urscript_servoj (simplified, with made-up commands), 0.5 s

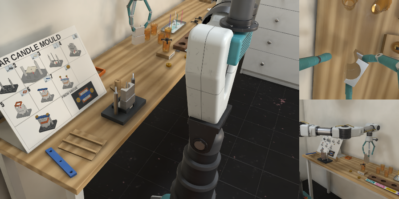R joints 91 65 -84 61 -94 93 16, 586 -546 140, 0 -1 -100, -93 37 -1, 72, tips 0 -49 200, 34 19 199, -34 19 199. Torso joints 330. Base. Camera -131 678 718, 36 -72 -59, -87 -49 6
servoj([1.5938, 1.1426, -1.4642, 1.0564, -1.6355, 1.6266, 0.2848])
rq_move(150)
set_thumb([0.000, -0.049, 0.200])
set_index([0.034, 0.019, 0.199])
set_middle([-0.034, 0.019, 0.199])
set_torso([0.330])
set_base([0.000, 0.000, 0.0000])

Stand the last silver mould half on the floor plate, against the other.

servoj([1.6460, 1.2251, -1.4740, 1.5393, -1.5692, 1.6926, -0.2881])
rq_move(172)
set_index([0.021, 0.017, 0.197])
set_middle([-0.022, 0.017, 0.197])
set_base([0.000, 0.000, -0.0002])
